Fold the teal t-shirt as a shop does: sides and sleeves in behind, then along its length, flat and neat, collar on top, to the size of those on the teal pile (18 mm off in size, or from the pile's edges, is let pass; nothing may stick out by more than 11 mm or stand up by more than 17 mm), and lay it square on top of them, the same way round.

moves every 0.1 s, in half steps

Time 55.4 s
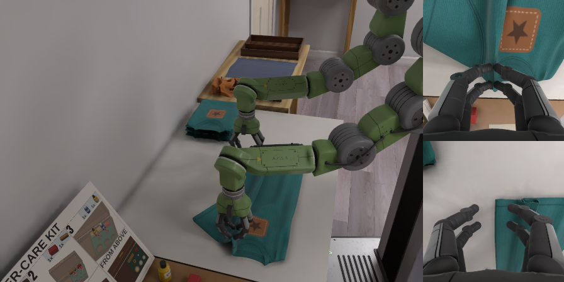C535 R523720551501600500596499471049t519467647i518533646m482533647r482467646e600649558 L509717448500600500596500471000t519507645i518492645m482492645r482508645e586650457

R486514504
R492518503
R494520503
R498520500
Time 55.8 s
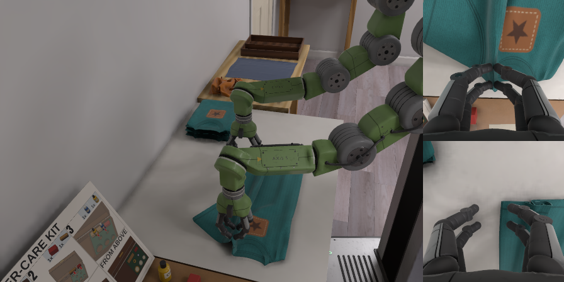C535 R521724551501600500596499471049t519467647i518533646m482533647r482467646e597649558 L509717448500600500596500471000t519507645i518492645m482492645r482508645e586650457

R500510500
hold
hold
hold
R502500500
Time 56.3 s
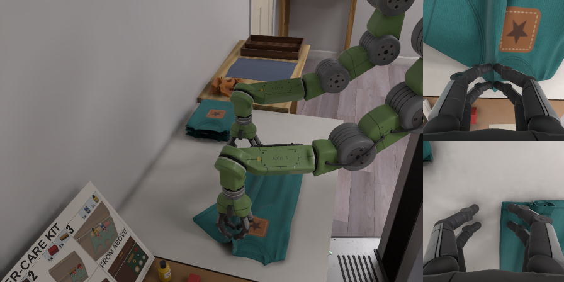C535 R521725551500600500596500471049t519467647i518533646m482533647r482467646e597649558 L509717448500600500596500471000t519507645i518492645m482492645r482508645e586650457

hold
hold
R502500502
R502502502
hold
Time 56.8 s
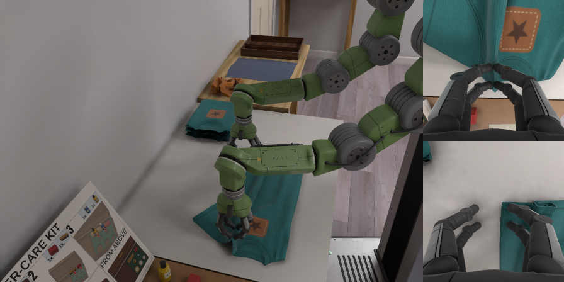C535 R521726551500600500596500471049t519467647i518533646m482533647r482467646e597649558 L509717448500600500596500471000t519507645i518492645m482492645r482508645e586650457

hold
hold
R500500500
R496502503
R492500503
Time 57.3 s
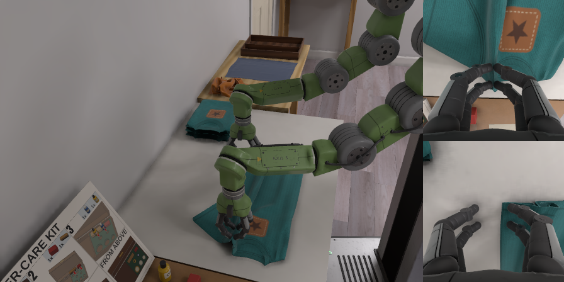C535 R520726552500600500596500471050t519467647i518533646m482533647r482467646e596649558 L509717448500600500596500471000t519507645i518492645m482492645r482508645e586650457

R490500503
R488500504
R487500506
R487502506m500499500
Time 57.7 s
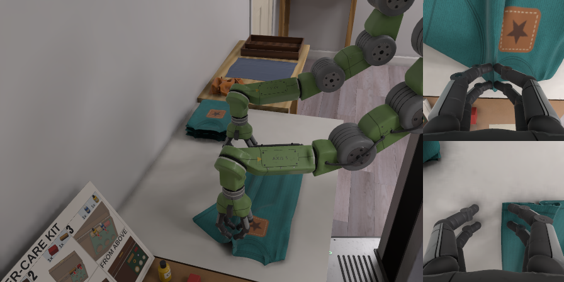C535 R517726552501600500596499471050t519467647i518533646m482534647r482467646e593648558 L509717448500600500596500471000t519507645i518492645m482492645r482508645e586650457

R487500506
R487502506
R485502506
R483500507
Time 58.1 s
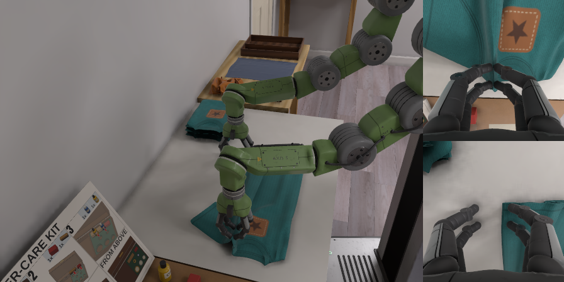C535 R513726553501600500596499471050t519467647i518533646m482533647r482467646e589647558 L509717448500600500596500471000t519507645i518492645m482492645r482508645e586650457

R483502509
R485502508
R485500506
R485500506i500499501
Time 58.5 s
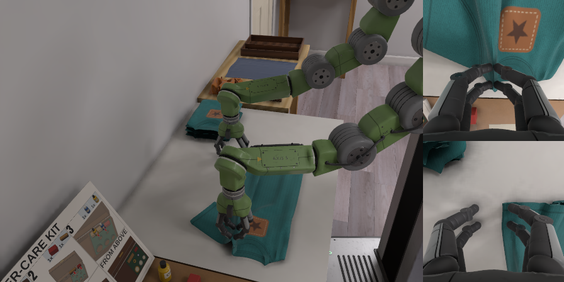C535 R509726555501600500596499471050t519467647i518533646m482533647r482467646e584645559 L509717448500600500596500471000t519507645i518492645m482492645r482508645e586650457

R487500506
R488500504
R488500504m500499499
R491502505
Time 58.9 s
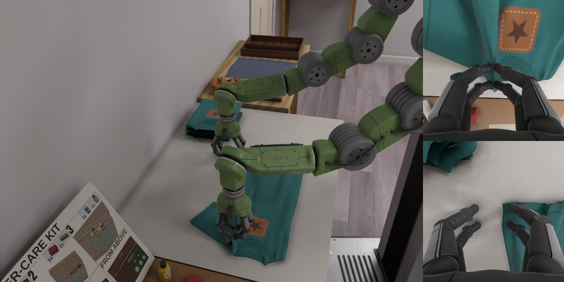C535 R506726556501600500596499471050t519467647i518533647m482533646r482467646e581643559 L509717448500600500596500471000t519507645i518492645m482492645r482508645e586650457

R491502505i500499500
R494500503
R498500502m500500501
R502500502500500502500m500501501
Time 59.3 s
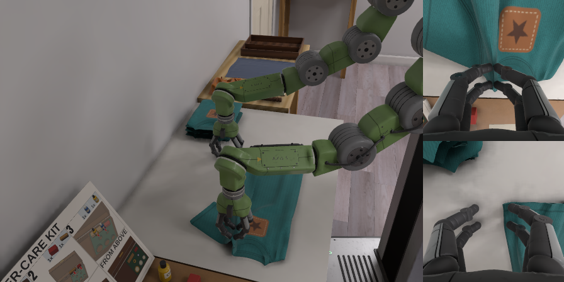C535 R505726556501600500596499471050t519467647i518534647m482533646r482467646e579642559 L509717448500600500596500471000t519507645i518492645m482492645r482508645e586650457

Ri500498500
hold
hold
R498502502
R496502503
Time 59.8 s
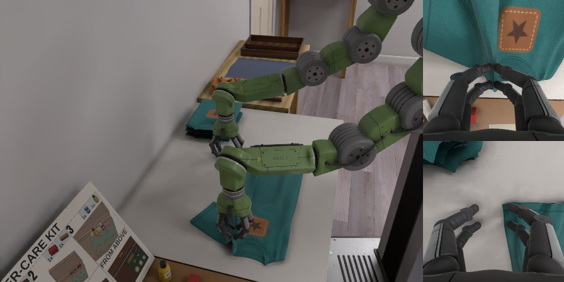C535 R504726556500600500596500471050t519467647i518533647m482533647r482467646e579642559 L509717448500600500596500471000t519507645i518492645m482492645r482508645e586650457

R496502503
R497500505i500499500
R500490502
R504476499
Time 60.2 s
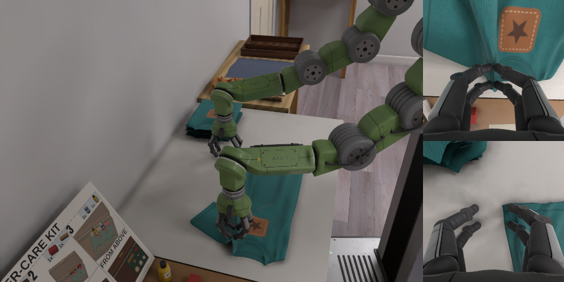C535 R504725556500600500596500471049t519467647i518532647m482533647r482467646e578641559 L509717448500600500596500471000t519507645i518492645m482492645r482508645e586650457

R508472499
R512474496i500501500
R519484495
R525492492
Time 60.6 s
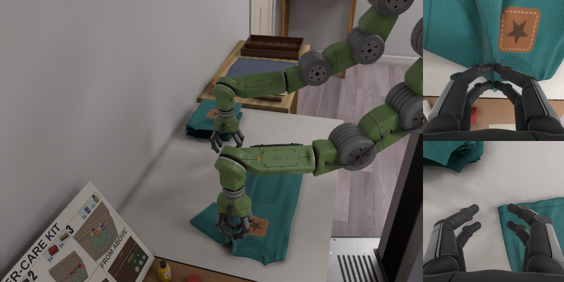C535 R506720556500600500596500471049t519467647i518533647m482533647r482467646e582642559 L509717448500600500596500471000t519507645i518492645m482492645r482508645e586650457

R537498488
R546498485
R556500483
R560500483
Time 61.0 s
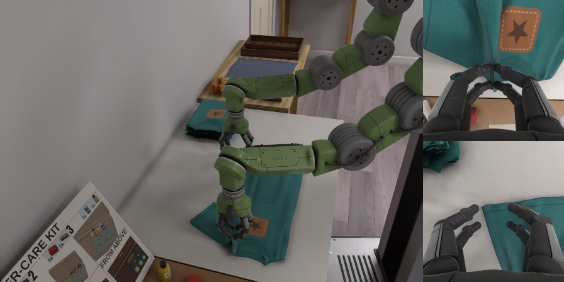C535 R515720553500600500596500471050t519467647i518533647m482533647r482467646e592647558 L509717448500600500596500471000t519507645i518492645m482492645r482508645e586650457

R558498483
R551498486
R539500488
R529502492
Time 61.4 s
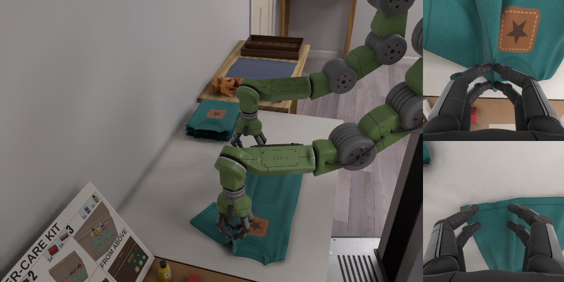C535 R526720549500600500596500471050t519467647i518533647m482533647r482467646e603650558 L509717448500600500596500471000t519507645i518492645m482492645r482508645e586650457

R519508495
R514514496
R508520499
R506522499
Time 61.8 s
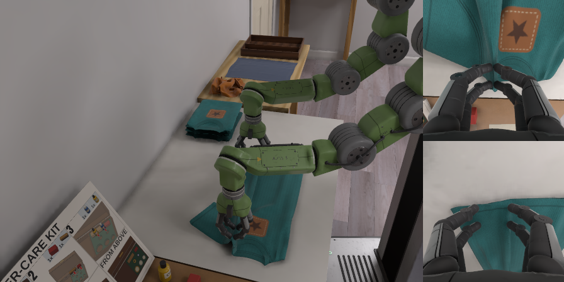C535 R529723548500600500596500471050t519467647i518533647m482533647r482467646e605651558 L509717448500600500596500471000t519507645i518492645m482492645r482508645e586650457

R504514499500502502500
hold
R502498502
hold
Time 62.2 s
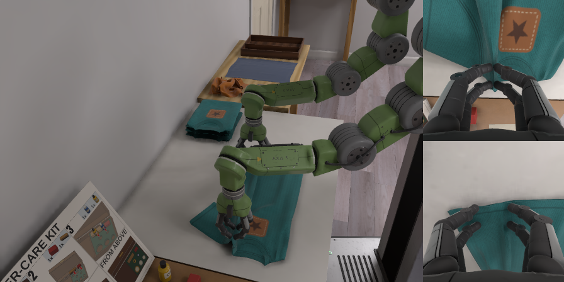C535 R529725548499600500596501471050t519467647i518533647m482533647r482467646e606652558 L509717448500600500596500471000t519507645i518492645m482492645r482508645e586650457

hold
R502502500
R502504500
hold
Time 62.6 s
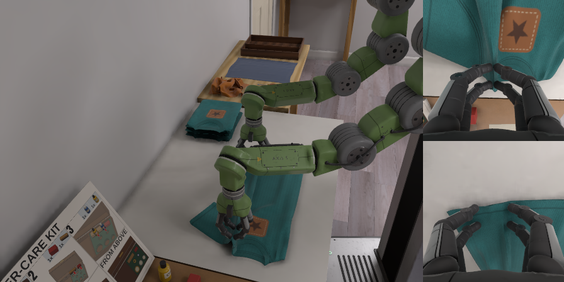C535 R529726548499600500596501471050t519467647i518533647m482533647r482467646e606652558 L509717448500600500596500471000t519507645i518492645m482492645r482508645e586650457

R502502502
R502502502
R502502500
R502504500
hold
R502504502
hold
hold
Rm500499500
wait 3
